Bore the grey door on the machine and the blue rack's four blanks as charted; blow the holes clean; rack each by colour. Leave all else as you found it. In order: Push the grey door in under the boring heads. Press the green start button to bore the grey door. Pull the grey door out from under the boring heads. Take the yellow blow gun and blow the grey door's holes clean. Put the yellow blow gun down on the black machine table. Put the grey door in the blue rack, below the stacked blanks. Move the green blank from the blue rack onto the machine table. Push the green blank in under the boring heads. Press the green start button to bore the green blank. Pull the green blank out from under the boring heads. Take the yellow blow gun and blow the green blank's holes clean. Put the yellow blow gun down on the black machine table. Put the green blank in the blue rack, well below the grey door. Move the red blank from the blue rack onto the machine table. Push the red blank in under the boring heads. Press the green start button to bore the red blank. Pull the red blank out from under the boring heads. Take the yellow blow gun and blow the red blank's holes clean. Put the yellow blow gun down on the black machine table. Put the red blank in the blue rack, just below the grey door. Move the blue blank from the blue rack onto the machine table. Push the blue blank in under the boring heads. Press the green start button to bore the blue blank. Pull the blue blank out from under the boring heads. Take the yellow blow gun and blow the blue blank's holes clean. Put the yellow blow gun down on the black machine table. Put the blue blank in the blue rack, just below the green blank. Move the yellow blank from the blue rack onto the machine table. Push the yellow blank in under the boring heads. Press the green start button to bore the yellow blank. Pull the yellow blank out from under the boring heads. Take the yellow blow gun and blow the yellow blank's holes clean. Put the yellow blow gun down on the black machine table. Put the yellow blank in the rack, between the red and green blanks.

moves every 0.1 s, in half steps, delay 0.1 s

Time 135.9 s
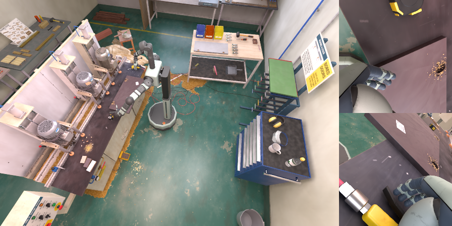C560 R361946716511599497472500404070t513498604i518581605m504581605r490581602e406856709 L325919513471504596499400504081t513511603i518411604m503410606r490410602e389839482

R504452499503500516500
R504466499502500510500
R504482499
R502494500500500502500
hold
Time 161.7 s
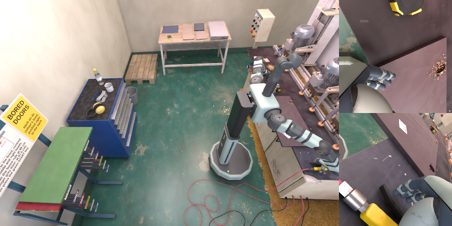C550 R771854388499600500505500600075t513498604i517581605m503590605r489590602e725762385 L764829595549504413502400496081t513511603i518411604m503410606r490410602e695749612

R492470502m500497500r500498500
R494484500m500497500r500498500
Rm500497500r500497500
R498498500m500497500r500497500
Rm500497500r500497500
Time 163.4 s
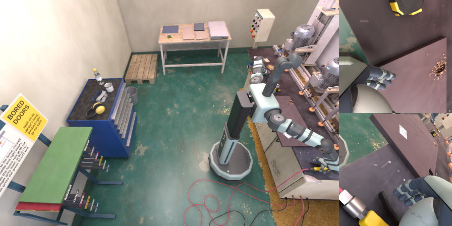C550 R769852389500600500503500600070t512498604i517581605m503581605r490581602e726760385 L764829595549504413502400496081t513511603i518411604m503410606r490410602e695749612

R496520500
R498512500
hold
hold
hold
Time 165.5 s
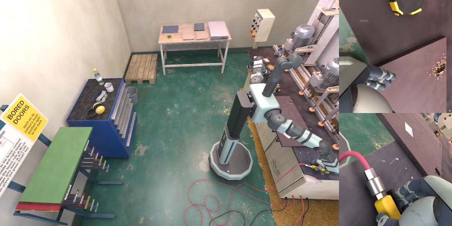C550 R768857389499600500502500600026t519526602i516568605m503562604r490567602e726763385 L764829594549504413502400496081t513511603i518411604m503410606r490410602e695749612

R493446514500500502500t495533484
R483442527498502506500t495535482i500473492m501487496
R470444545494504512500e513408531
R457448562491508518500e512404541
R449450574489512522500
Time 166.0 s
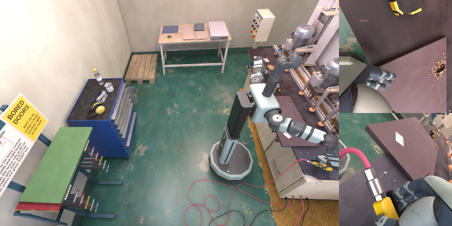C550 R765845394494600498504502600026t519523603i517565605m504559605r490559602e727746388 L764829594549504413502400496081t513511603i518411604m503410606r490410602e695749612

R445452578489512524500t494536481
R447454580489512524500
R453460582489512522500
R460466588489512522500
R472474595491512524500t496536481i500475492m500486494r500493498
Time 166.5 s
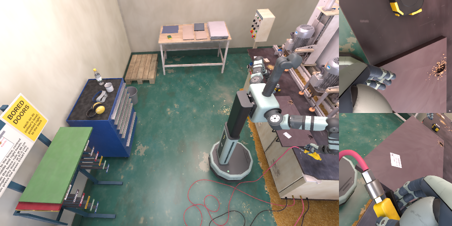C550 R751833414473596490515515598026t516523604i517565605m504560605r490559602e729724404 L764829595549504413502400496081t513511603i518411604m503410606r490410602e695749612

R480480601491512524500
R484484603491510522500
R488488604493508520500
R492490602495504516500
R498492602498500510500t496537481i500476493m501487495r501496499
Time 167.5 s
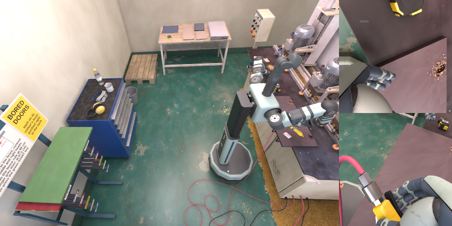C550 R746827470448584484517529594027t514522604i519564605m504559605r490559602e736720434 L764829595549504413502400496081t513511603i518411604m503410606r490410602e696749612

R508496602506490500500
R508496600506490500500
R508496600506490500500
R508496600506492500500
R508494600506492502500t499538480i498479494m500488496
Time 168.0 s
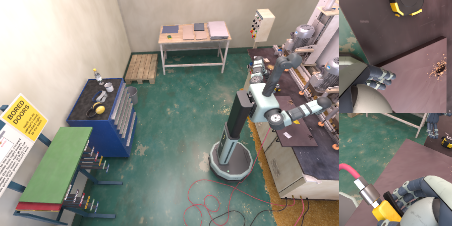C550 R748826498449585483508525597027t512521604i519563605m504559604r490559602e738728448 L764829595549504413502400496081t513511603i518411604m503410606r490410602e696749612

R510494602506490502500
R510496598504490500500
R506496594504492500500
R505494578504494500500
R504494554504494500500t504539480
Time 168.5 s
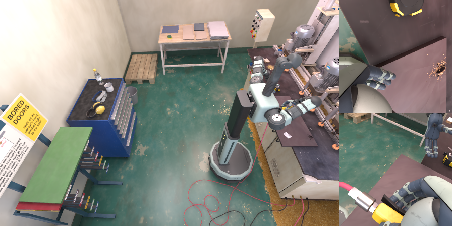C550 R751826526450585481500521598027t509521604i517562605m503559604r490560602e739741463 L765829595549504413502400496081t513511603i518411604m503410606r490410602e696749612

R501496530
R500496510
hold
hold
Rt506539480
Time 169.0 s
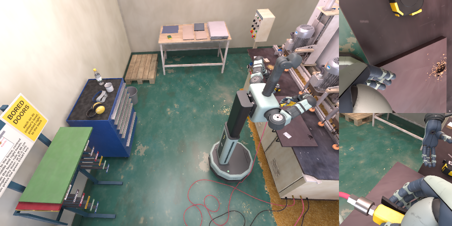C550 R752825534451585482498520598027t508521604i517561605m504559604r490559602e737747468 L765829595549504413502400496081t513511603i518411604m503410606r490410602e696749612

hold
hold
Rt507539480r500494499
hold
hold
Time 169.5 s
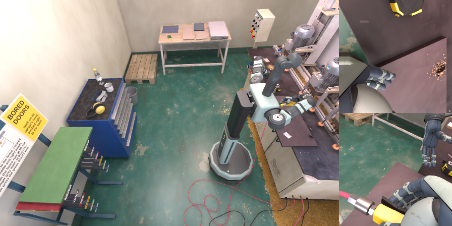C550 R752826534451585482498520598027t509521604i517561605m504559604r490558602e737747468 L765829595549504413502400496081t513511603i518411604m503410606r490410602e696749612

Rr500499500
Rr500502500
hold
Rt506539480r500498499
Rr501494498
hold
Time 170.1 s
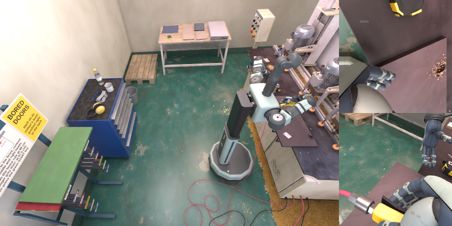C550 R752826534451585482498520598027t511521604i517562605m504559604r489558602e737747468 L765829595549504413502400496081t513511603i518411604m503410606r490410602e696749612

Rr500497499
Rt504540479r500500501
hold
hold
Ri501479493r500502500 L498498496
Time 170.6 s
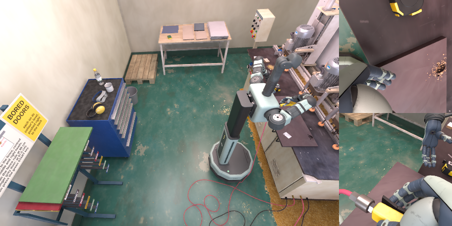C550 R752826534451585482498520598027t513521604i517562605m504559604r490557602e737747468 L765829595549504413502400496081t513511603i518411604m503410606r490410602e696749612

R498498492 L498498494 B500502500
R498498488 L496496490 B500504500
R499498486t504539480i499479494r500496499 L496496488 B500505500
R499498484r500494498 L497498484 B500507501
R499496480r500496499 L497498480 B500509501
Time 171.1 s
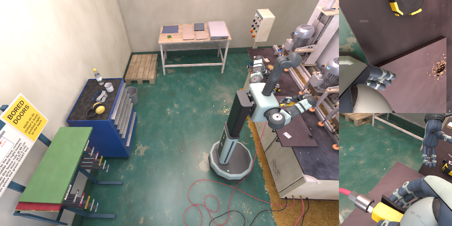C550 R752826534451585482498520598027t512521604i518562605m504559604r489558602e738746469 L765829595549504413502400496081t513511603i518411604m503410606r490410602e696748613

R499496476r501500500 L499498478 B501510501
R499496474 L497498476 B501511501
R499498468 L497496472500502500500 B500513501
R499498468r500498499 L499496470 B500514500
R497496466500500500500 L497498468 B501514501
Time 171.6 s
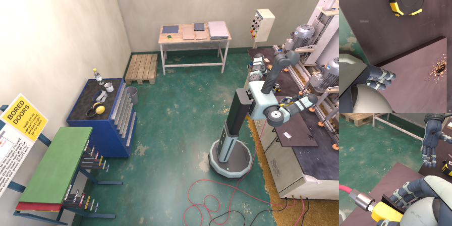C550 R752826535450585482498520598027t513521604i518562605m504559604r490558602e739743471 L764829595548504413502400497081t513511603i518411604m503410606r490410602e697746618

R497498464i500479493r500496499 L497498468 B501515501
R500498462 L497498466 B500516501
R499498464 L497498466e516494493 B500516501
R497498464t503539479r500498499 L497498466 B501516501
R498498462 L497498464 B501516501
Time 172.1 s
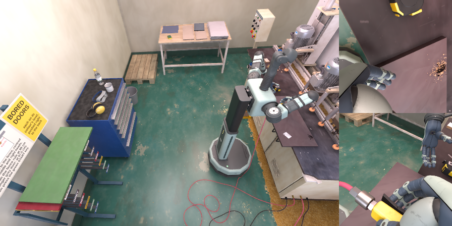C550 R752826535450585482498520598027t514521604i518562605m504559604r490558602e740738475 L764829595549504413502400497081t513511603i518411604m503410606r490410602e699744625

R500498462 L499498466 B500516501
R499498464500500500500m500489496r501496499 L499498468 B500516501
R497496466 L497496468 B501515501
R497496468 L497496470500502500500 B501514501
R499498468 L499498472 B500513501
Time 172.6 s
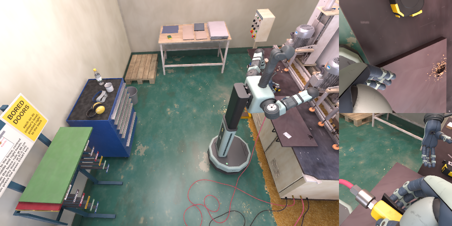C550 R752825535450585482498520598027t515521604i518563605m504559604r490558602e741735479 L764829595549504413502400497081t513511603i518411604m503410606r490410602e701742632

R497500470 L499498474 B500511501
R497498474 L497498478 B500510501
R497496478 L497498480 B501509501
R499498482 L497498484 B500508500
R499498486t501538480 L498498488 B500505500
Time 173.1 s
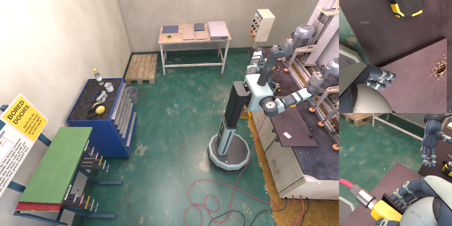C550 R752825535450585482498520598027t515521604i518563605m504559604r490558602e741732482 L764829595549504413502400497081t513511603i518411604m503410606r490410602e703741638

R498498488 L498498490 B500503500
B500502501
hold
hold
hold
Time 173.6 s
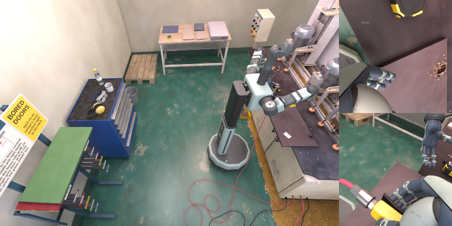C550 R752826535450585482498520598027t515521604i518563605m504559604r490558602e741732483 L764829596549504413502400497081t513511603i518411604m503410606r490410602e703741639

R498498498500500500500t500538480
L498498498
R498498498
hold
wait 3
R494506508496502502500
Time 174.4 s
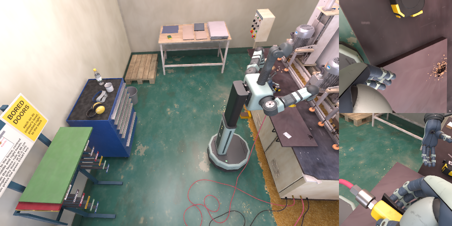C550 R752826535450585482498520598027t514521604i518563605m504559604r490558602e741732483 L764829596549504413502400497081t513511603i518411604m503410606r490410602e703741639

R489514516490506502500
R487524527484508503500
R483532535480512505500
R483528529482510505500
R487518519488506504500t499538480i499478494
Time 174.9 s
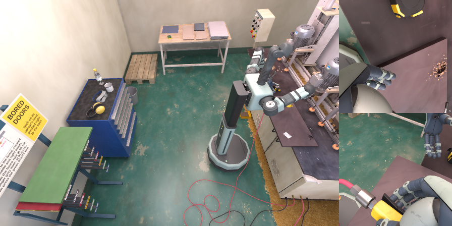C550 R748832541446580475505533594027t514521604i518563605m504559604r490558602e740735489 L764829596549504413502400497081t513511603i518411604m503410606r490410602e703741639

R494506508494504502500
R498500500
hold
hold
hold
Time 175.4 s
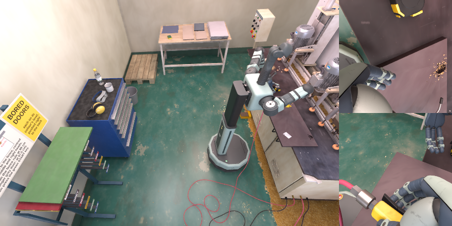C550 R748833543444578474508537593027t513522604i517563605m504559605r490558602e740738492 L764829596549504413502400497081t513511603i518411604m503410606r490410602e703741639

R498498500
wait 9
R496502502498500500500
R492506504496502500500
R490508506494504502500
R492508506494504502500
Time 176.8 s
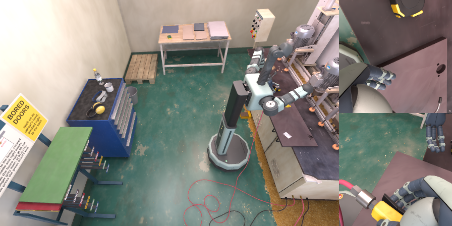C550 R747834544444578473509538592027t513522604i517563605m504559605r490558602e740738493 L764829596549504413502400497081t513511603i518411604m503410606r490410602e703741639

hold
hold
hold
hold
hold
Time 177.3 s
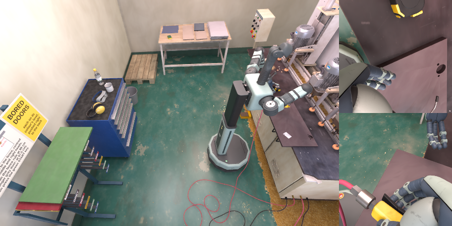C550 R746836545442577472511541591027t513522604i517563605m504559605r490558602e740739495 L764829596549504413502400497081t513511603i518411604m503410606r490410602e703741639

hold
hold
hold
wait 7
R499498480502498498500
R502496456502498496500
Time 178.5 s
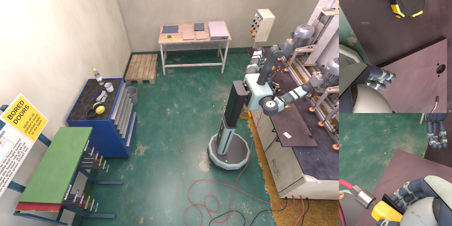C550 R746836545442577472511541591027t513522604i517563605m504559605r490558602e740739495 L764829596549504413502400497081t513511603i518411604m503410606r490410602e703741639

R507494424506496494500t499538480m500488496r500494498
R510494394510496490500
R511494378510496490500
R513492370510494490500
R513492370510494490500
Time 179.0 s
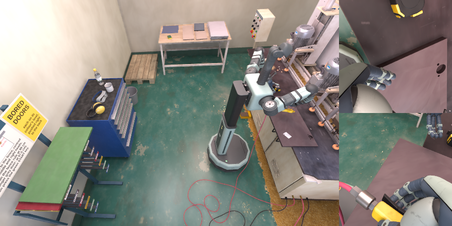C550 R749835523449582476512534593027t512522604i517563605m503559605r489558602e740730482 L764829596549504413502400497081t513511603i518411604m503410606r490410602e703741639

R511494370510494488500
R511494370512494489500
R513492370512494491500
R511494368510494490500
R511494368510494488500
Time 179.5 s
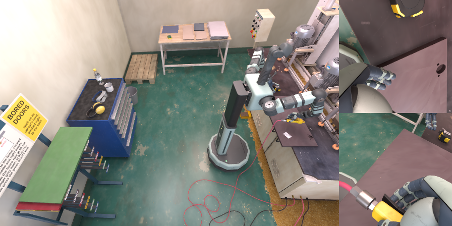C550 R752834492457589483511524596027t512522604i517563605m503559605r489559602e739725462 L764829596549504413502400497081t513511603i518411604m503410606r490410602e703741639

R513492368510494488500
R513492368510494488500
R511494370510494488500
R511496368510494488500
R511494368510494490500
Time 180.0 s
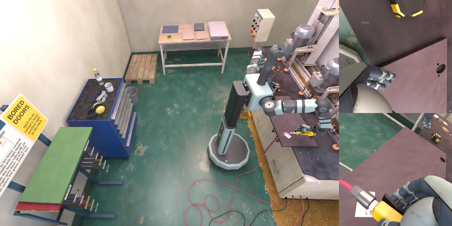C550 R757833454469595492510512599027t512522604i517563605m503559605r489559602e735728440 L764829596549504413502400497081t513511603i518411604m503410606r490410602e703741639

R513494370510494490500
R513500376510494488500
R515510387509494486500
R518526401505494486500
R519540423501496486500
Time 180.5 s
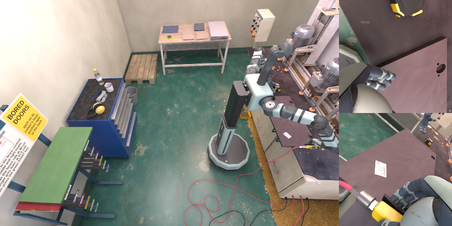C550 R761833423477597500507502600027t512522604i517563605m503559605r489558602e725743418 L764829595549504413502400497081t513511603i518411604m503410606r490410602e703741639

R523550437499498484500
R522554447499498484500
R518552461499498486500
R511546474498500488500
R506538488498500490500
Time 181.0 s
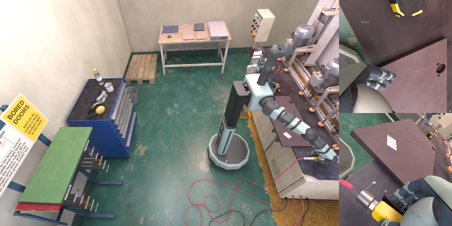C550 R768847403492600501505499600027t512522604i517563605m503559605r489558602e721769412 L764829595549504413502400497081t513511603i518411604m503410606r490410602e703741639

R504532498498498492500
R504528504498498492500
R504528506
R502522504498498494500
R502512504
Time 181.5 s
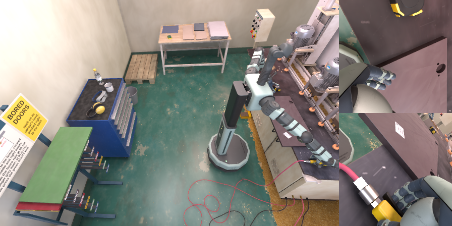C550 R769856400498600500506500600027t512522604i517563605m503559605r489559602e720779415 L764829595549504413502400497081t513511603i518411604m503410606r490410602e703741639

R500504504
hold
hold
hold
Rt498525490i501486497m501492497r500496499 Lt500492502i500503501m500503500r500502500
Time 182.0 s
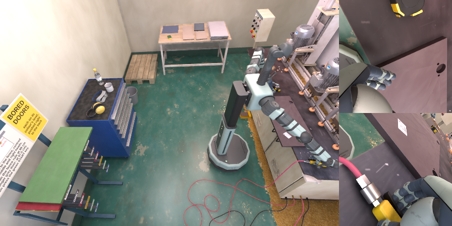C550 R770858400499600500506500600027t512522604i517563605m503559605r489559602e720781416 L764829595549504413502400497081t513511603i518411604m503410606r490410602e703741639

Rt499504499i500498500m500499500r500499500 Lt500489501i500506501m500506499r500506500
Rt500499500i500501500m500501500r500501500 L498500500500498500500t500487501i500509501m500509500r500509500
R500500506500500498500 Lt500488500i500510500m500510500r500510500
Rt497504499i500499500m500501500r500502500 L500498498500498500500t499489500i500510500m500511500r500510500
R496500502500500500500t496505499r500502500 L500498498500496500500t499489500i500510500m500511500r500511500
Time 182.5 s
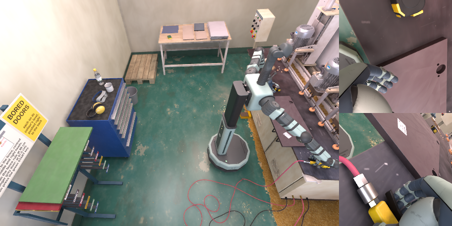C550 R770858401500600500506500600039t516514605i516568605m503562606r489559602e720780416 L764829595550504413502400497064t513497605i518421606m503419605r490420603e703741639

R496500502t496504499i501499500m500502500r500504500 Lt500495500i500510500m500511500r499511500
R496500502500502500500t495499499i501503500m500506499r500507500 L498498498500498498500t500496500i500504500m500505500r499504500
R496498502t495496499i502507500m501510499r500510500 L500498498500496498500t500498500i500504500m500505500r500504500
R496492502t496493500i502510500m501513499r500511500 Lt500496500m500501500r500503500
R498478502t497491500i502511500m501511499r500510500 L500500498500494500500t501482496i500511498m500506499
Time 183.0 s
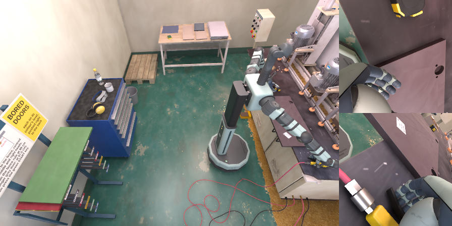C550 R770858401500600500507500600050t513509604i516574605m503568605r489566602e720780415 L765829595552503414502400497043t512488605i518432605m503432605r489432603e702741639

R500464504t500494500i501505500m500504500 L500500496498490498500t500499500i500502500m500502500
R500452508502504504500t502498500i500499500m500499500 L500500494498486498500t500504500
R501446516504514508500i499496500 L502500494500484498500
R505452532505534514500i499496500 L504500492500484498500
R506462548507554522500 L504502492500482498500
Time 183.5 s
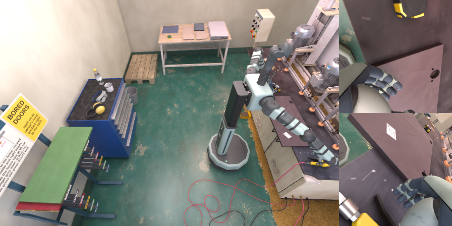C550 R771849402497600501512499599065t512501604i518582605m504577605r489577602e720769412 L766830594561502420501400498036t513484604i518436605m503436605r489434603e701742640

R508472560511566528500i500497500 L502502492498482498500
R509476566513576533500i500497500 L504500492498482498500
R507478566513578533500 L504500492500482498500
R507478566513578533500e480444493 L502500492500482498500
R507478566513578533500e478454491 L502500492498482496500
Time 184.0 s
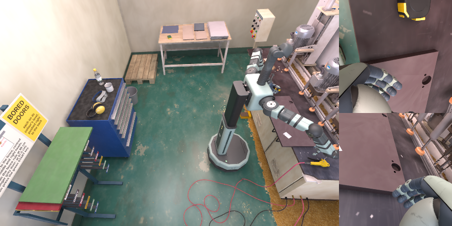C550 R773841418477595519568502573063t512501604i517577605m504577605r489577602e719750410 L768830592573500432499400499037t513486604i518436605m503436605r489434603e700745641

R505480562515576533500 L504502490498484496500
R504484556519576531500 L504502490500484498500
R504486550525574527500 L504500492500482498500
R502488544531572523500 L504500492500482498500
R500490540535574521500 L504500490498482498500
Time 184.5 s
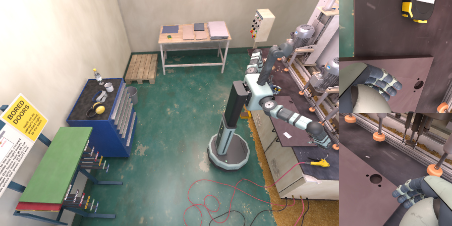C550 R775836436476582552597521512063t512501604i517577605m504577605r489577602e712742407 L770831590583498445497400499037t513486604i518436605m503436605r489435603e701748641

R500492538537574520500 L504500490498482498500
R500492540539574520500 L504500490500482498500
R498492542539574520500 L506500490500482498500
R498492542537574520500 L506500492498482498500
R498494540541572520500 L504502492498484496500
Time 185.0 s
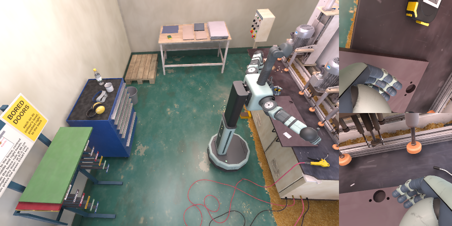C550 R777833448512556582579545459063t512501604i517577605m504577605r489577602e702747401 L773831588592496460496400500037t513486604i518436605m503436605r489435603e705752640

R499496536545570516500 L504502492500484496500
R497500530550566512500 L504500492500484498500
R497502524554564508500 L504500492498484498500
R497504522558562506500 L504500492498486498500
R497504522558562504500 L504500492500486498500
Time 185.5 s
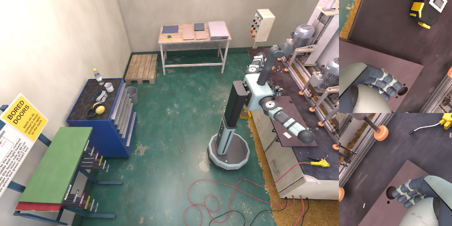C550 R778832457560524577537576447063t512501604i517577605m504577605r489577602e702753400 L775831586597494475493400500037t513486604i518436605m503436605r489435603e711756637

R499502524558562502500 L504500492500486498500
R501502526558562502500 L504502492500486498500
R499502526558560504500 L504500494498486498500
R499502522552554504500 L504500494498486498500
R499500516538540502500 L500500496500490498500
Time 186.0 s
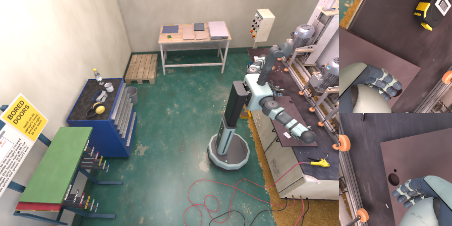C550 R779832462594495534512598482063t512501604i517577605m504577605r489577602e712763405 L776832584599492488492400500037t513486604i518436605m503436605r489435603e716760633

R500500512524526501500 L500498496500494498500
R498498506512514500500
hold
hold
hold
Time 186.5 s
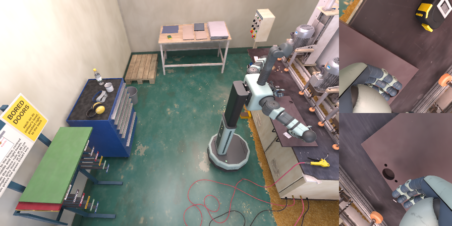C550 R780832464599492511508600500063t512501604i517577605m504577605r489577602e717767409 L777832584599491494491400500037t513486604i518436605m503436605r489435603e719761631

hold
hold
L498500502
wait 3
B497500499
B487501497
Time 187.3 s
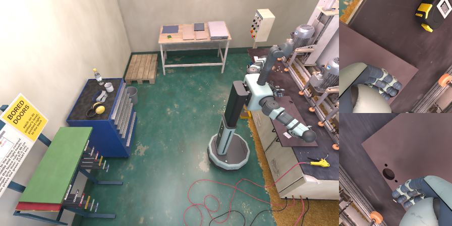C550 R780832464599492511508600500063t512501604i517577605m504577605r489577602e717767409 L777832584599491493491400500037t513486604i518436605m503436605r489435603e718761631

B474502495
B460502493
B450502490
B442503488
B439504488
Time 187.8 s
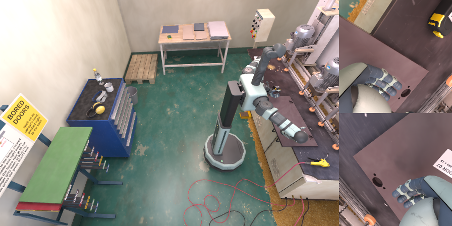C550 R767832462599492509508600500063t512501604i517577605m504577605r489577602e698767408 L766832582599491492491400500037t513486604i518436605m503436605r489435603e705761630

B440504488
B442503488
B449503489
B457502491
B468502494
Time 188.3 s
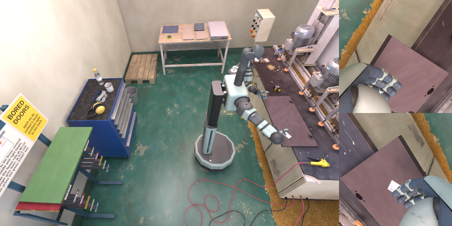C550 R727832458600492504509600499063t512501604i517577605m504577605r489577602e661767408 L733832578599491487491400500037t513486604i518436605m503436605r489435603e678761629

B482501497
hold
hold
hold
hold
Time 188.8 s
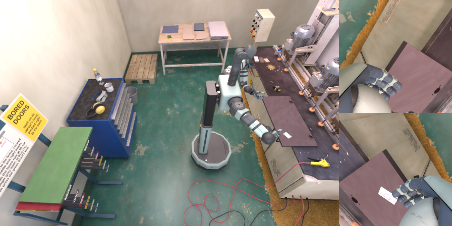C550 R718832458600492503508600499063t512501604i517577605m504577605r489577602e651766408 L725832578599491486491400501037t513486604i518436605m503436605r489435603e670761629

hold
hold
hold
hold
L500500500
